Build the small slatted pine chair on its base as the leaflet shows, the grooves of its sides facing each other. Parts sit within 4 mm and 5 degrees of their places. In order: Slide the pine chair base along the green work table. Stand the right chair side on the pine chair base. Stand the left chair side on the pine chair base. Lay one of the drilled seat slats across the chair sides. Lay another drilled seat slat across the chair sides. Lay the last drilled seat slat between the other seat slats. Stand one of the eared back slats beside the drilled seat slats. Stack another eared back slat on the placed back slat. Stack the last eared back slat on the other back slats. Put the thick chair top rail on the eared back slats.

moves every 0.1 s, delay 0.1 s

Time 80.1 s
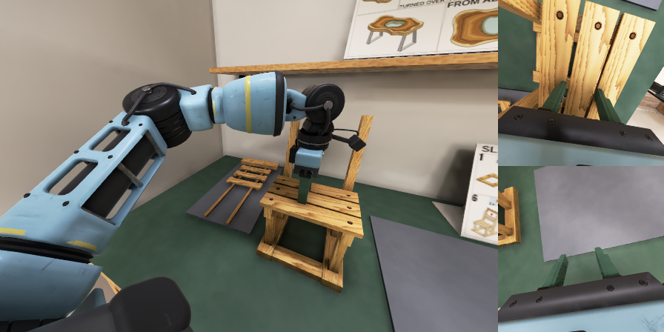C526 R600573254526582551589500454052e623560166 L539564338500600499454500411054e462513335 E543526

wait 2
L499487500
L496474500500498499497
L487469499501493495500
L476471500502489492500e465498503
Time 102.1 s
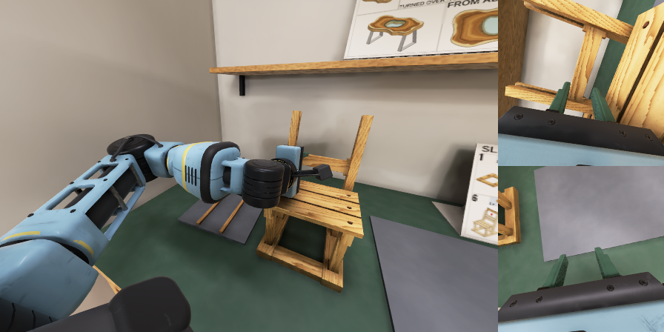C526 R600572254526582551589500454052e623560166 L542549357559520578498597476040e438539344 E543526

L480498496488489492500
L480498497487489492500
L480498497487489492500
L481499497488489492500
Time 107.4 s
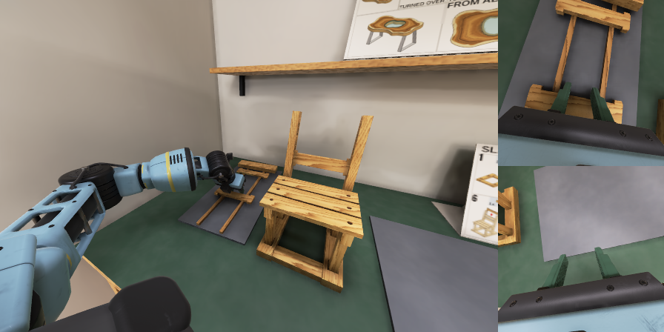C526 R600573254526582551589500454052e623560166 L492603400523582552592499461037e411556336 E543526

L500477500500503501500
L499479499500509501500
L499488499500514501503
L498494499500517501500
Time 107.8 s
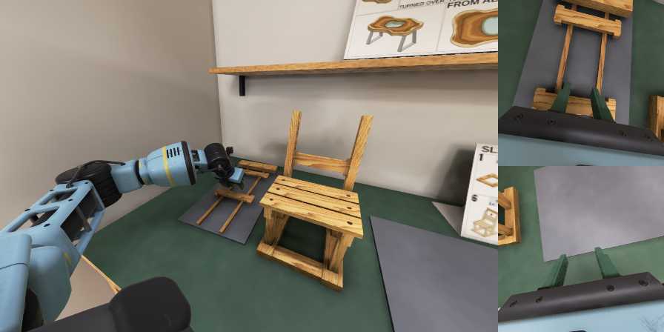C526 R600573254526582551589500454052e623560166 L492596400526582551589500455037e410554336 E543526

L498497499499518502500
L498498499499518502500e495494498
L499498499499517501505
L498497498500517501500
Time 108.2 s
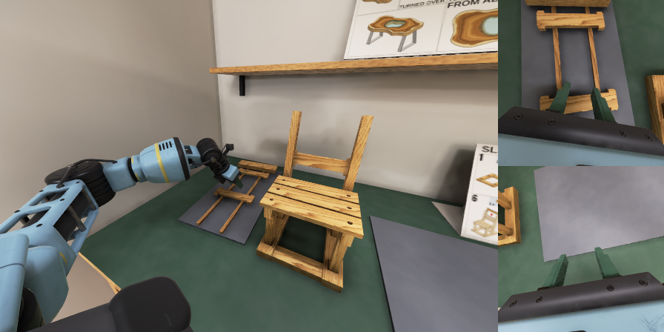C526 R600573254526582551589500454052e623560166 L492594399536584542574502433040e407552334 E543526

L498498498500518502500
L498498498499518502500
L498498498499518502504
L498498498499518502500
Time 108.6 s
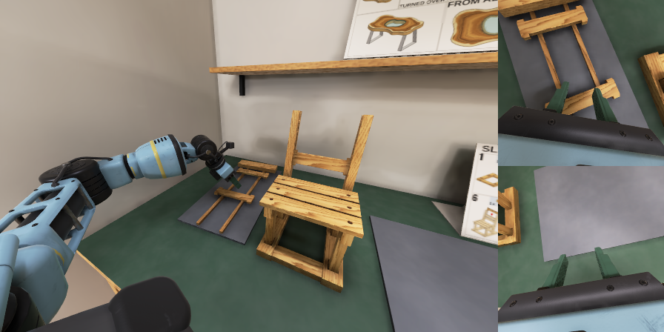C526 R600572254526582551589500454052e623560166 L491593398543585531554503416045e406551334 E543526

L498498498499518502500
L498498498500517501500
L497498498500517501503
L496498497499517502500
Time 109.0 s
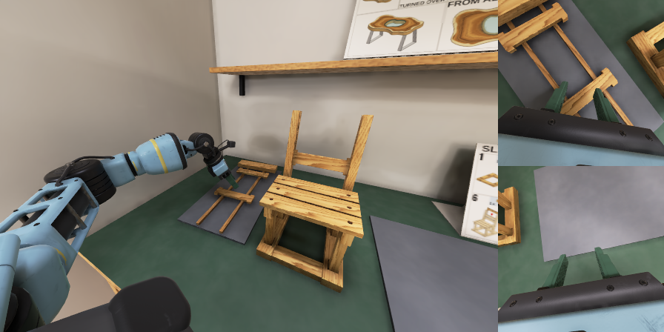C526 R600572254526582551589500454052e623560166 L490592398548586517529503404049e408552335 E543526

L496498497499518502500
L497497498500518502500
L497497498500517502500
L497498498499517502500
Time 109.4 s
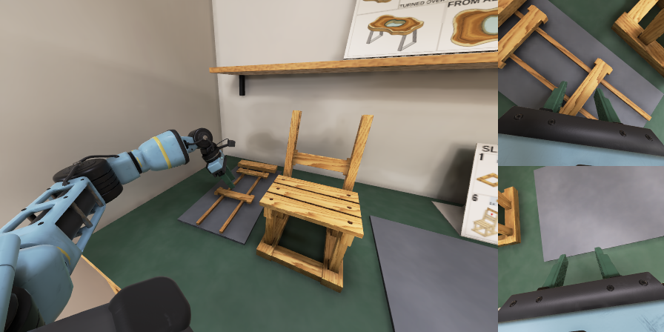C526 R600572254526582551589500454052e623560166 L488591397548588504503502400052e412552336 E543526

L496498498499517502500
L496498498499518501500
L496498498500517502500
L497499498500514502500
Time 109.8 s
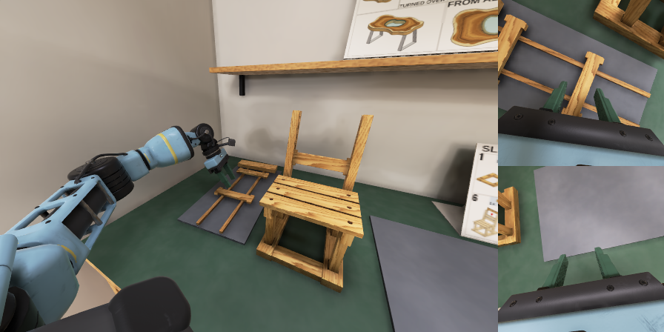C526 R600572254526582551589500454052e623560166 L486590396545588490476501403052e417552339 E543526

L497499499500510501500
L498499500500506501500
L500499500500502500500
hold
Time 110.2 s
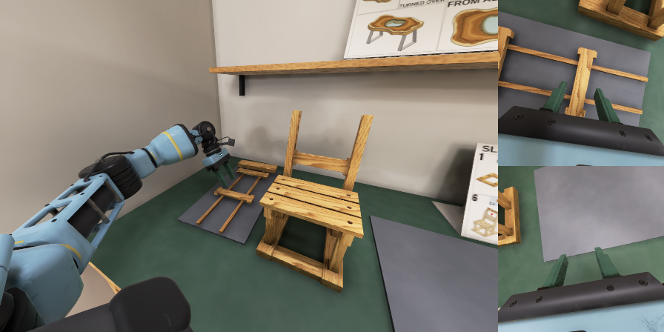C526 R600572254526582551589500454052e623560166 L485589395541589483461500408052e421552340 E543526

hold
L498510500
L497520499500499500500
L497525499
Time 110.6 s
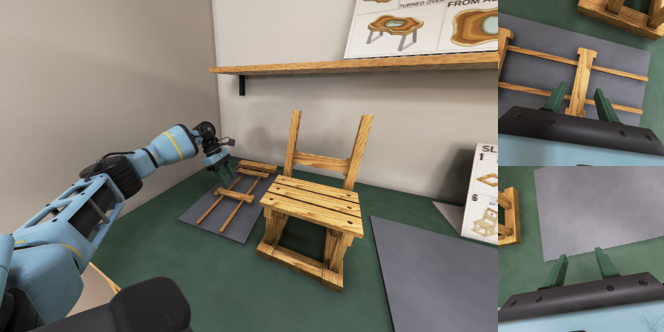C526 R600572254526582551589500454052e623560166 L485591395542589483461500408052e421552340 E543526

L498524500499499500500
L499522500e499504499
L500519500e499502499
L500511500
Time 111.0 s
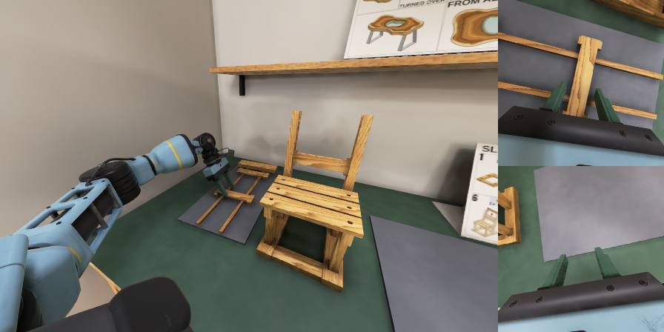C526 R600572254526582551589500454052e623560166 L484602395542589482462499408052e420555340 E543526

hold
hold
L500500500500500500460
L500500500500500500460
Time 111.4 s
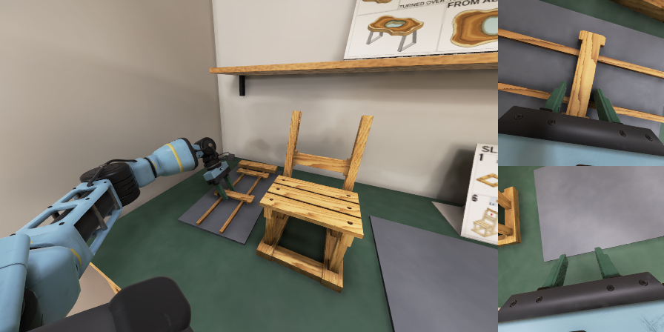C526 R600573254526582551589500454052e623560166 L484605395542589482462499408052e420556340 E543526

L500500500500500500460
L500500500500500500490
L500500500500500500490
L500500500500500500490
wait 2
L500487500
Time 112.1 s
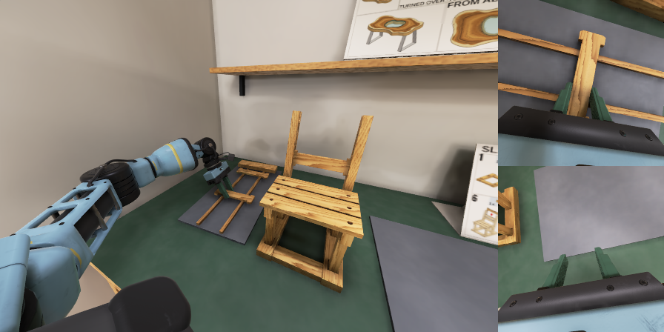C526 R600573254526582551589500454052e623560166 L484605395542589482462499408033e420556340 E543526

L500473500501500500500
L503461499502500499500
L506454497503500499500
L509449497505501498500
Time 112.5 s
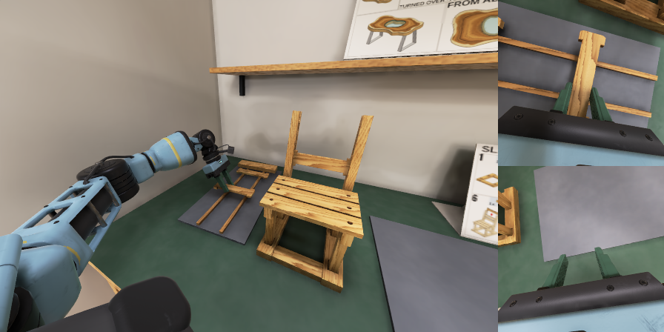C526 R600573254526582551589500454052e623560166 L485594395543589484462501407033e419553340 E543526

L510448496506501497500
L511447497506500497500
L511446497505500497500
L510447496505501497500
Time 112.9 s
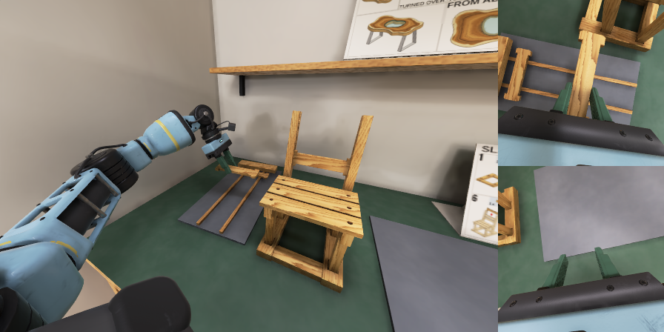C526 R600573254526582551589500454052e623560166 L489571394546588491462510408033e420547340 E543526

L510447496506501497500e511479502
L510447497506500498500e513478501
L511447497506500498500e516475501
L511447497505500497500e518475500
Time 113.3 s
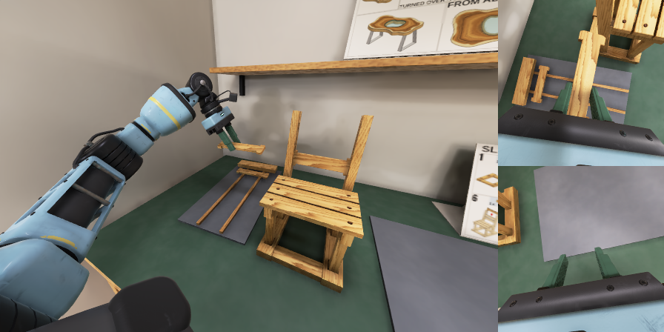C526 R600573254526582551589500454052e623560166 L494548392549587498462520410033e425538341 E543526

L510447496506500497500
L511447496506501497500
L513447496507501497500
L519451494510500496500
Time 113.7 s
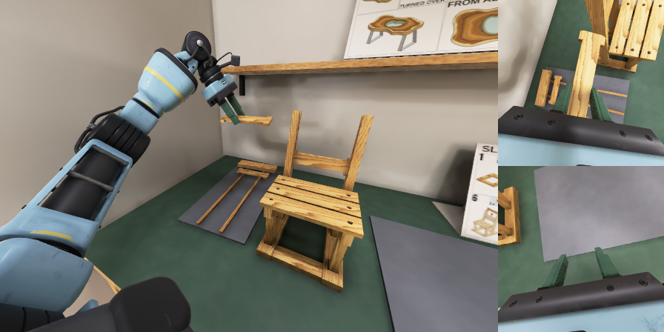C526 R600572254526582551589500454052e623560166 L498524391553585505462529412033e434526340 E543526

L524454493513500494500
L528462492515501493500
L531473491516501492500
L533483490516501492500
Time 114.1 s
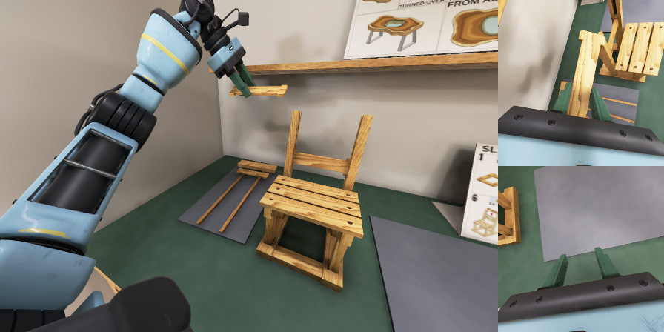C526 R600572254526582551589500454052e623560166 L508504388559578520464547420033e440518338 E543526

L533489490516501492500
L533494490516501492500
L533498490516501492500
L533501490516501492500
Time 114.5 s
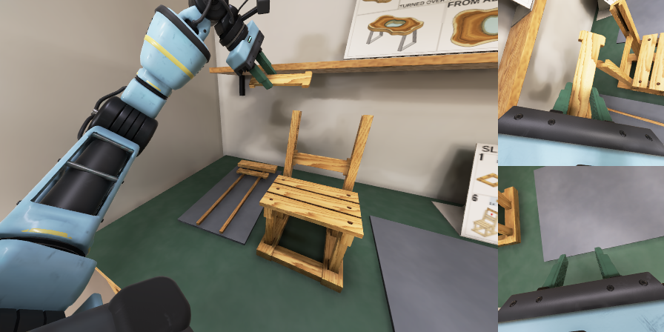C526 R600572254526582551589500454052e623560166 L523498383568563536470570435033e440521339 E543526

L533503489516501492500
L533504489517501492500e498510503
L533504489517501492500
L533503488516501492500
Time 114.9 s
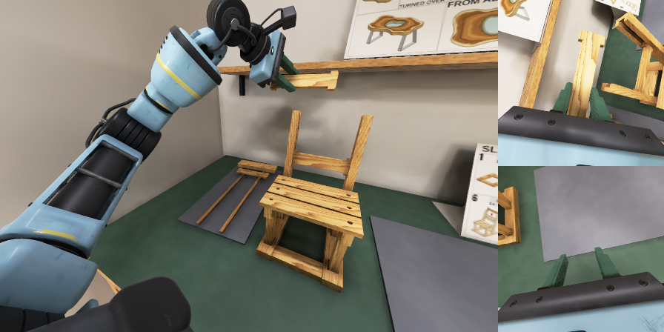C526 R600572254526582551589500454052e623560166 L538499379575544549479587455033e439526341 E543526

L533504488516501493500
L529507488515501493500
L524512489513501494500
L513517492508501497500
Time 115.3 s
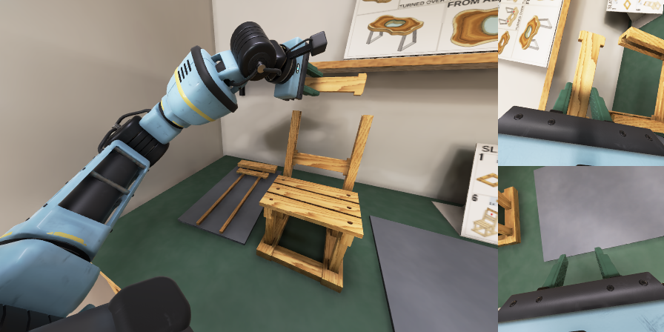C526 R600572254526582551589500454052e622560166 L552502373580522556489597477033e442530342 E543526

L504520495
L499513498500500499500
hold
hold
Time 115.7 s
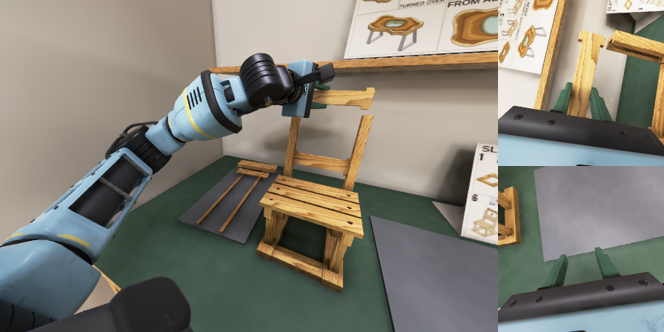C526 R600572254526582551589500454052e623560166 L555508370581516556492598485033e442535343 E543526

hold
L500501501
L500504501
L500506501
L500505501
